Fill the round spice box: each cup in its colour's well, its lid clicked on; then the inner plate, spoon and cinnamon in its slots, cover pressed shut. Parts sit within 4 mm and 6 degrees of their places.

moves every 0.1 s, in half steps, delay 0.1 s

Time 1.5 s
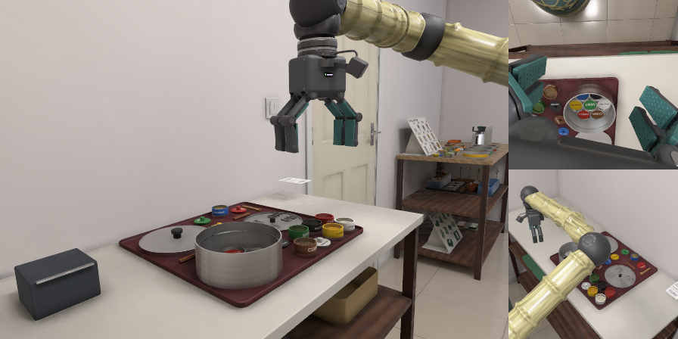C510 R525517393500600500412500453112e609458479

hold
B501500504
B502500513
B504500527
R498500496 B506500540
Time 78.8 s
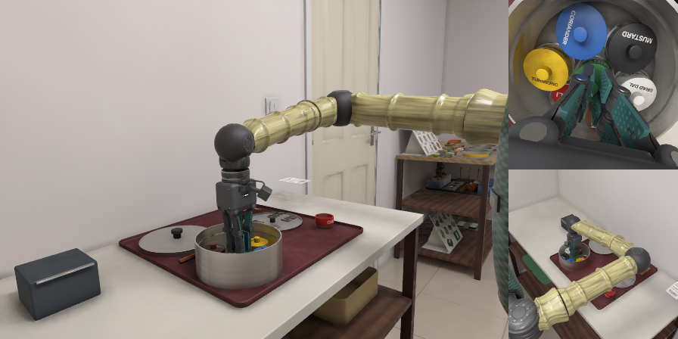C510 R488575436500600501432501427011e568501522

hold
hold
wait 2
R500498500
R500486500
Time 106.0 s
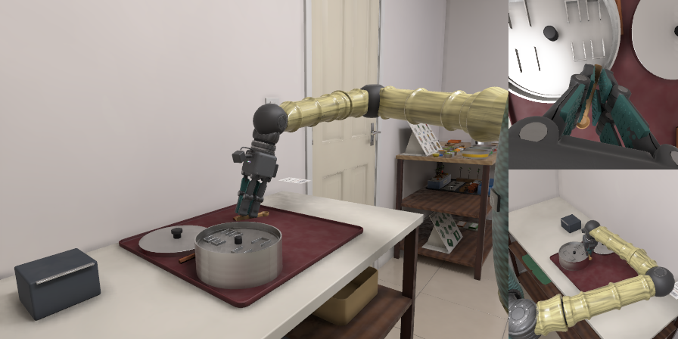C510 R493562453473595486453499588009e597495541

R501496394500462500500e438504467
R503498402498464501500e442506467
R504498412498470501500e447504467
R502498436497478499500
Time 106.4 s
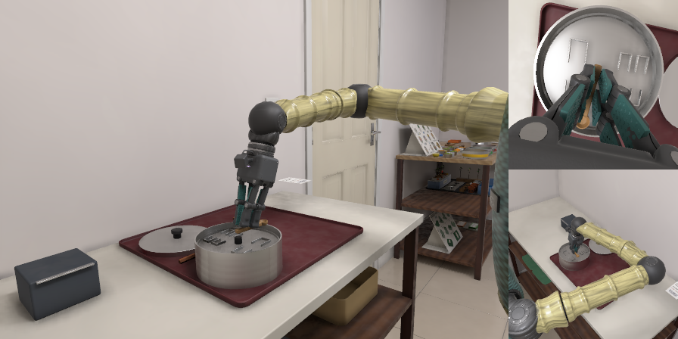C510 R493561433477595480433499574009e586496535

R501498459499486498500
R500498482500494500500
hold
R500500500
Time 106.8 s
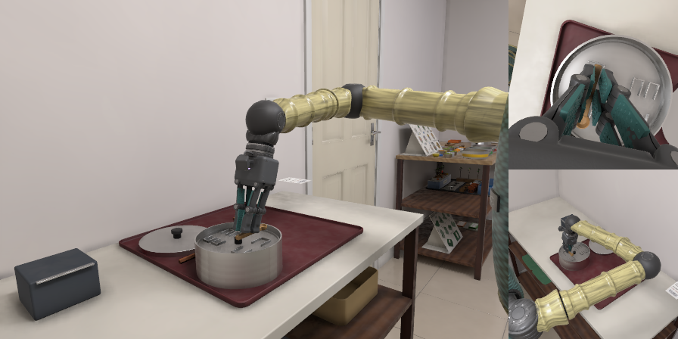C510 R493561426479595478427500568009e580495531

hold
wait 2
R498512501500498500500
R498524501
R498530501
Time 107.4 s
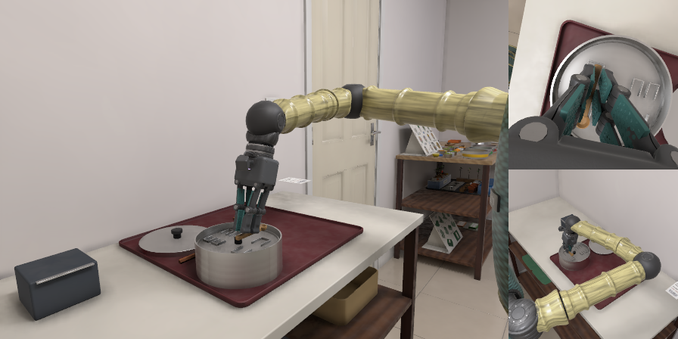C510 R493563426480595478426500567009e580497531

R500530500
R500524500
R500516500
R500508500
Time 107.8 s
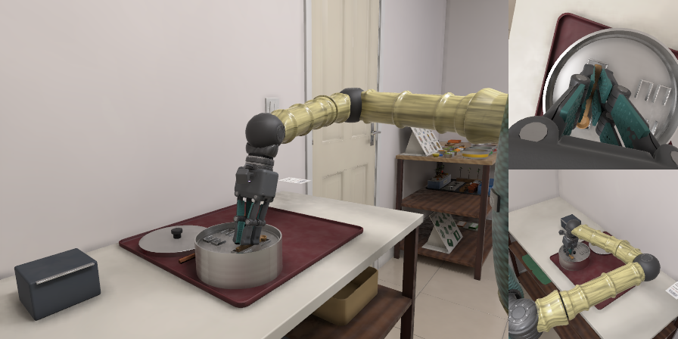C510 R493568426480595478426500567009e579499531

hold
hold
R500502500500500500507
hold
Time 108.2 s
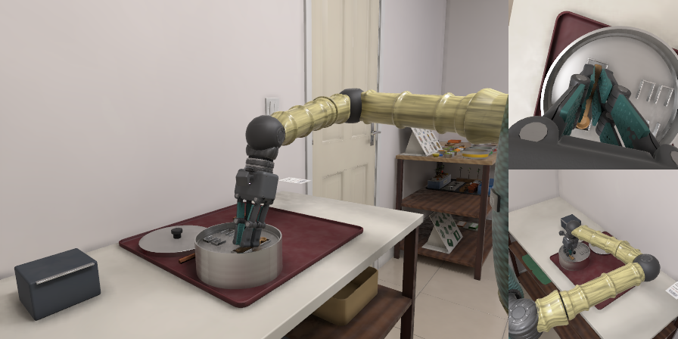C510 R493569426480595478426500567009e579499531

hold
hold
R502492499
R502480499
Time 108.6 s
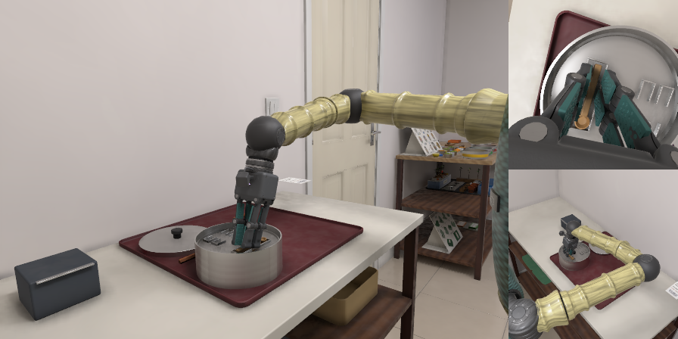C510 R493569426480595478426500567017e579500531

R498472510
R496468527
R495474555500500500520e533498521
R493486581e548512531
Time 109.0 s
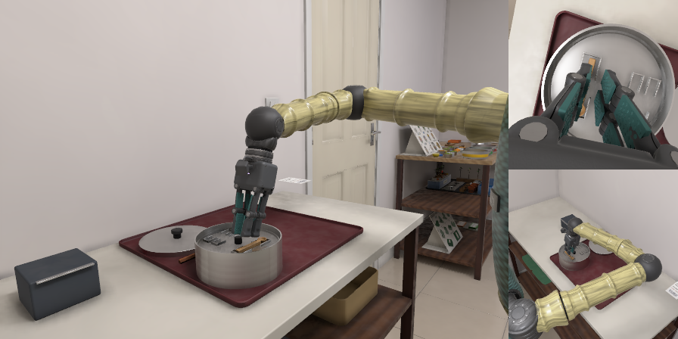C510 R492563432479595478426500567020e584497534

R491498599
R489502608
R488504606
R488506606500502500500
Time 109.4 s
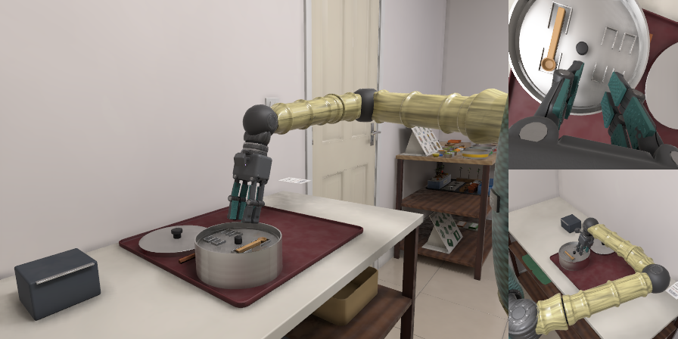C510 R490563455480595477426500567037e596500541

R490510607e549518524
R491514608e545522522
R490518607
R488520603
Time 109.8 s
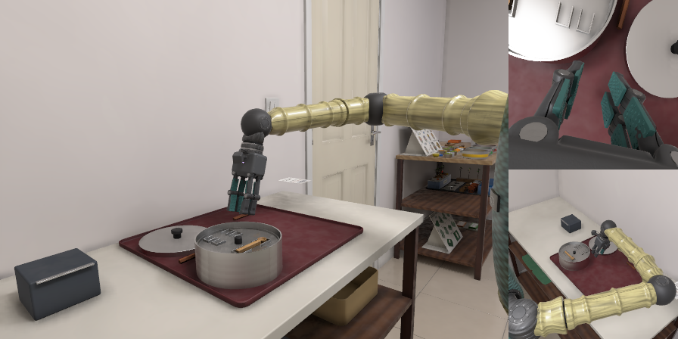C510 R488566479479595477427501568037e607504546

R488518603
R490518607
R489518605
R489520605e514518506
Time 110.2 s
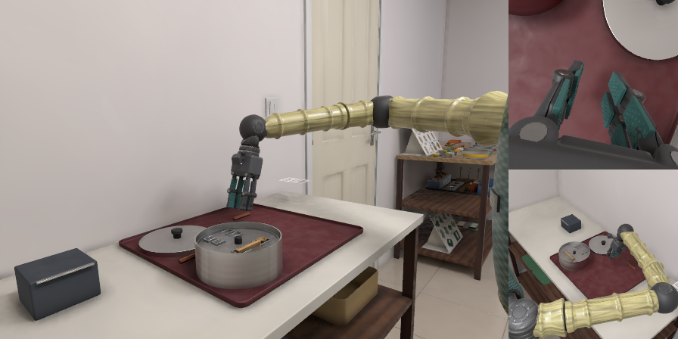C510 R486569499479595477427501568037e611505548

R488518599502502499500e509518504
R490516593e511514503
R493514573
R496510547
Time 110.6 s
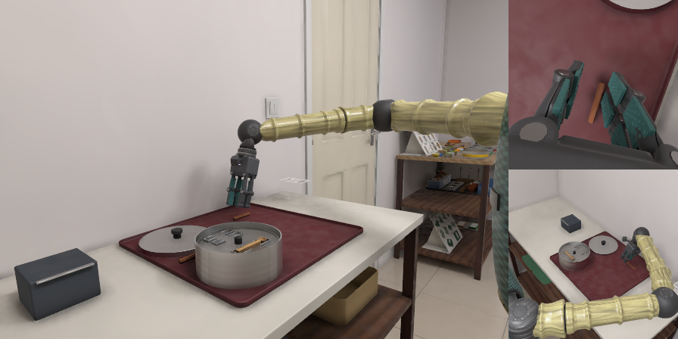C510 R484574522480595477427501568037e614510549

R497502524
R499500507
hold
R499498498
hold
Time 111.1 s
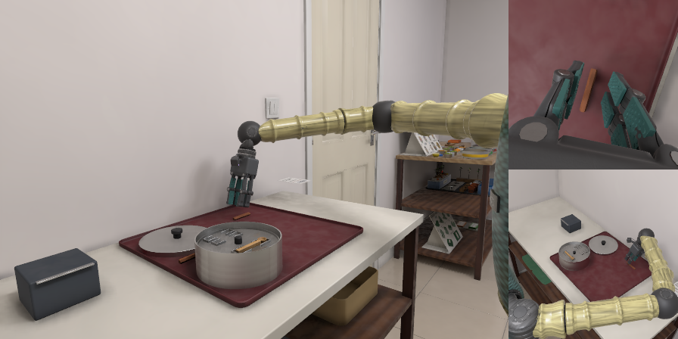C510 R484574526480595478427501568037e614510549

R499504498500500500488
R501514497
R499528498
R499540498
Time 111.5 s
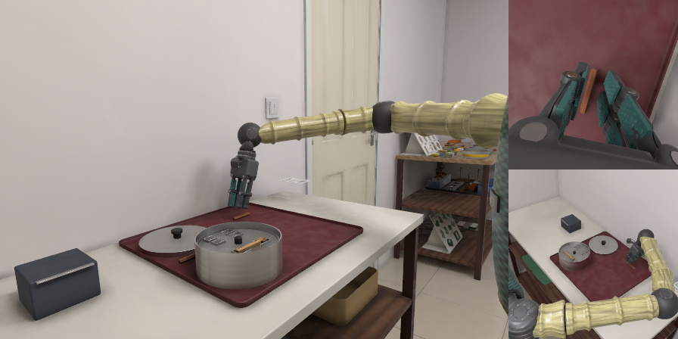C510 R484578526480595477427501568025e614511549

R499538498
R501526497
R499510498
R499502498
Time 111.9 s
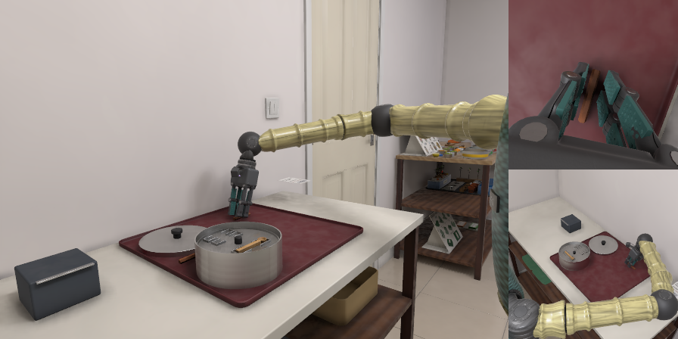C510 R484584526480595477427501568025e614513549

hold
R502500499501500502485
hold
R500498500500500500500
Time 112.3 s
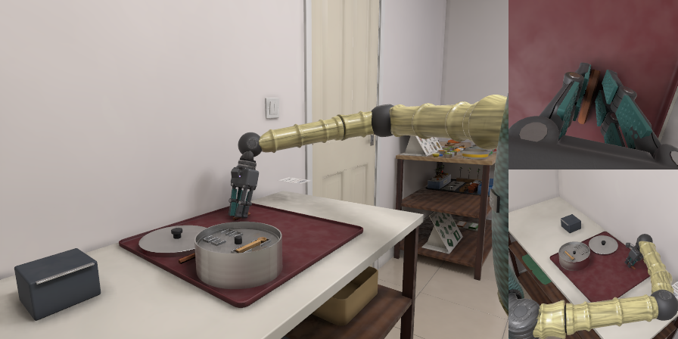C510 R484584526479595478427500568012e614513549

R499498498
R499496498
R500486496
R500474487
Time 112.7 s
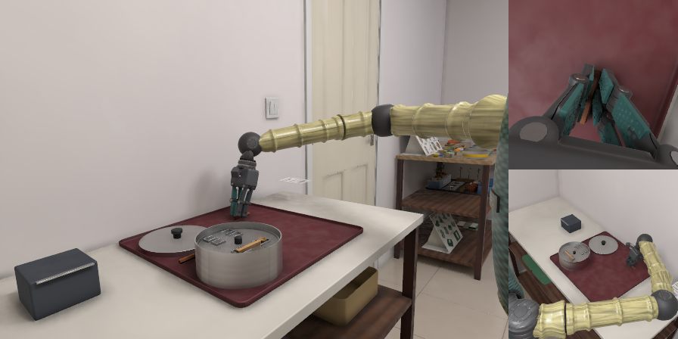C510 R484583526479595478427500568011e614513549

R495464460
R492460432
R488462409e477484491
R486468396e469488489
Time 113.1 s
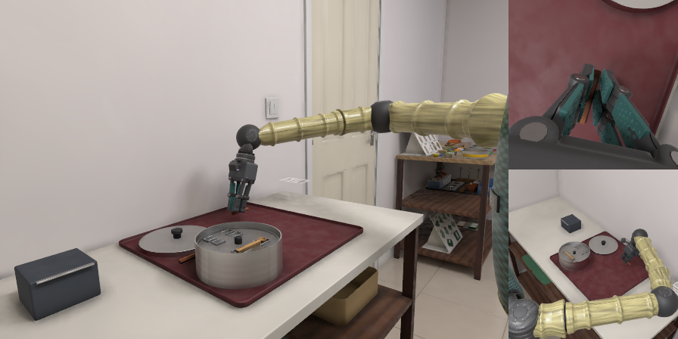C510 R482576515479595478427500568011e612510548

R486472392e463486485
R485472393e460484485
R488474391
R486470392500498500500
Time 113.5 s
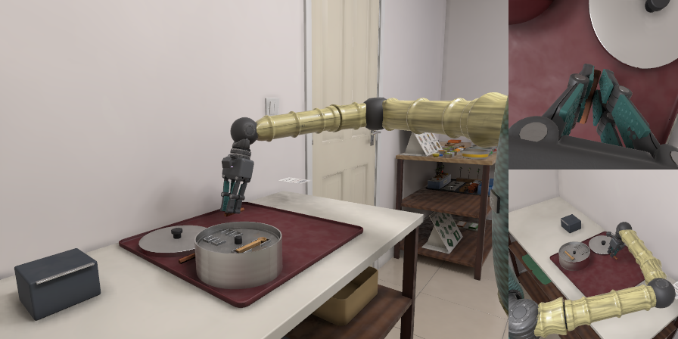C510 R479569489479595478427500569011e602505544

R489476393
R486474392
R486476392
R487478394e445492468
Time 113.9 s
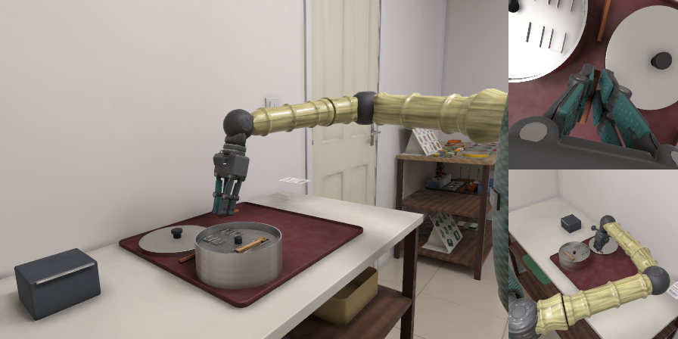C510 R476563465479595478427500568011e591500538

R488486400e447494467
R489494411
R491494435498498501500
R495496460
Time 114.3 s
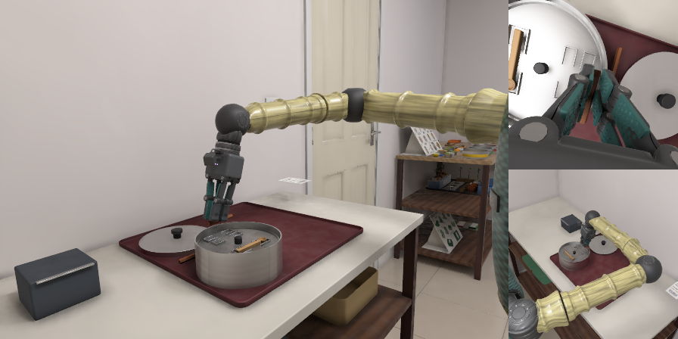C510 R473561447480595478426500568011e580498532

R500498482
R500500496
hold
hold
R500510500500502500500
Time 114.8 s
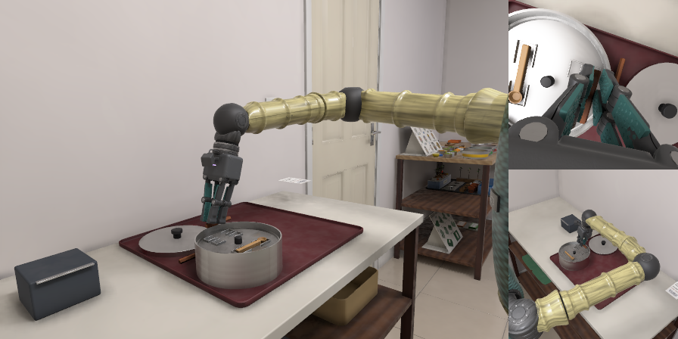C510 R473561444479595478426500567011e579498531

R500522500
R500530500500502500500
R500530500
R500524500
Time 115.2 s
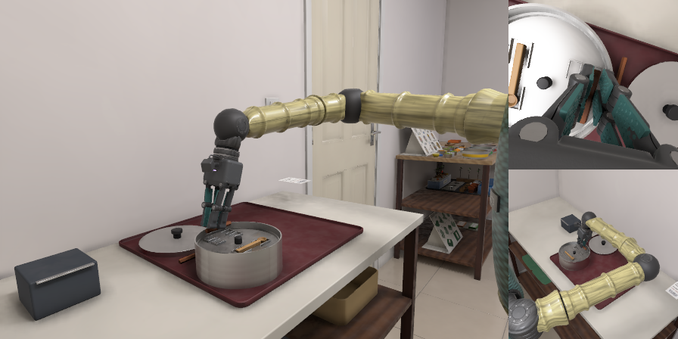C510 R473565444479595478427500568011e579500531

R500516500
R500508500
hold
hold
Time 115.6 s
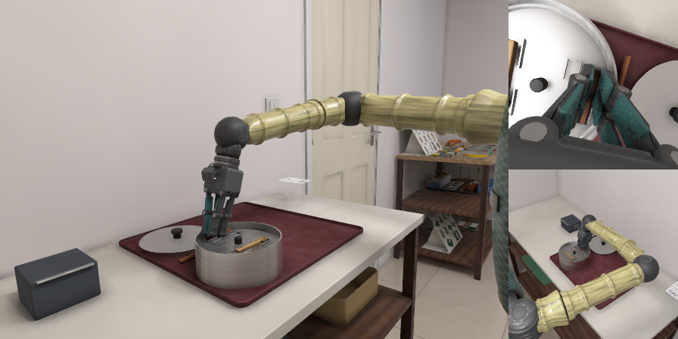C510 R473569444479595478427500568011e579502531

R500498500500500500505
hold
hold
R501500497
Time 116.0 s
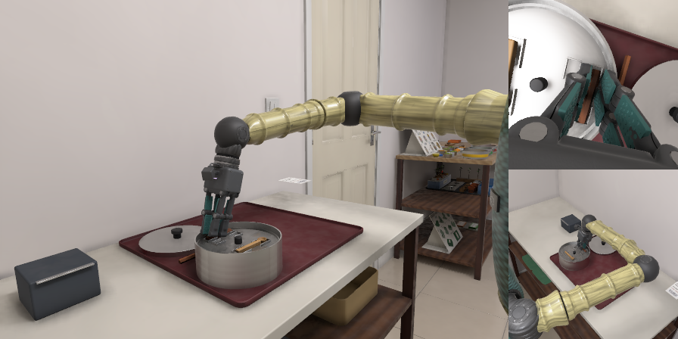C510 R473569445479595478427500568017e579502531

R501498497
R500490500
R498478501
R489462501499500498500
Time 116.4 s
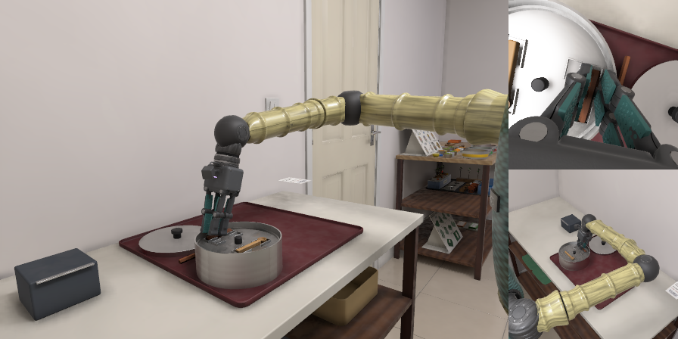C510 R473568444479595478427500568017e579501531

R474456502e485492488
R450468504495498494500e467504476
R430488505491496491500
R428510509491496491500
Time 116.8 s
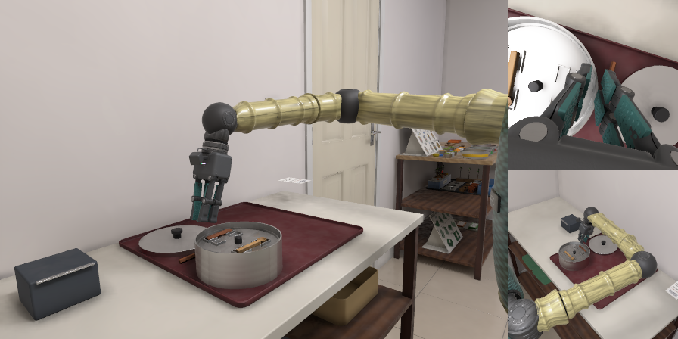C510 R465560445483595475426504568017e575500528

R440530506494496492500
R465548502
R485560501
R496550502
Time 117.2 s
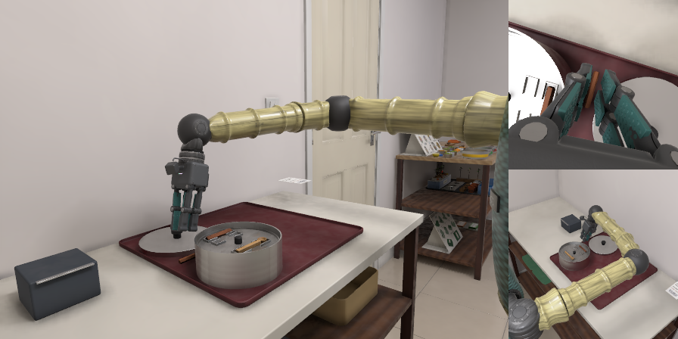C510 R454570447488595470425511566017e566506521

R501532502
R500514500
hold
hold
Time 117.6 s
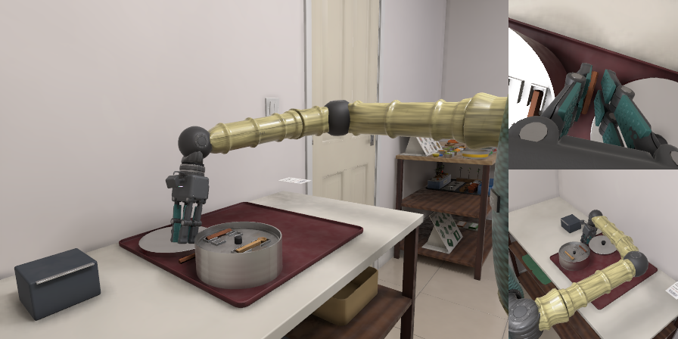C510 R454574447487595471425510566017e566509521

hold
R502510499
R501522497
R499534498
R500540500
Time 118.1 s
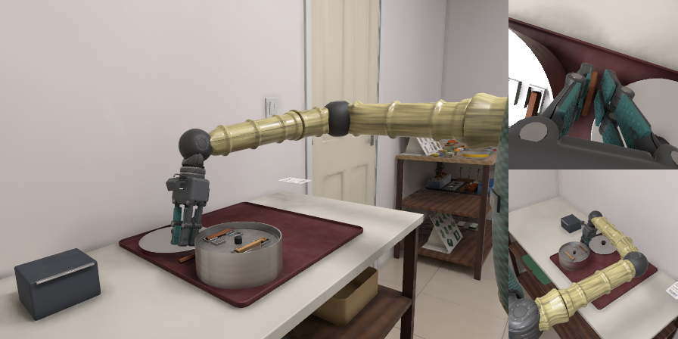C510 R454577446487595471425510566017e566510521

R502534499
R500518500
R500506500
hold
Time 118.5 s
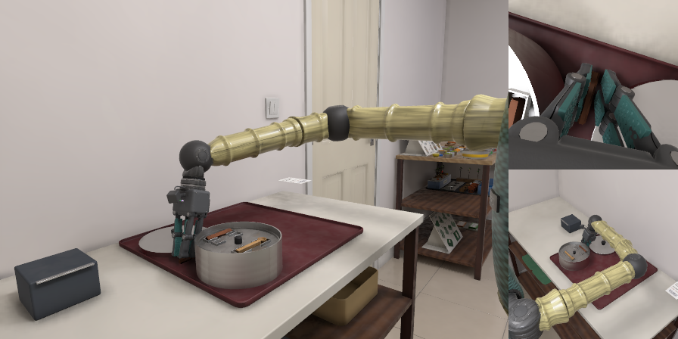C510 R454583447487595471425510566016e565513521

R502500499500502500493
hold
R499498498500500500500
hold
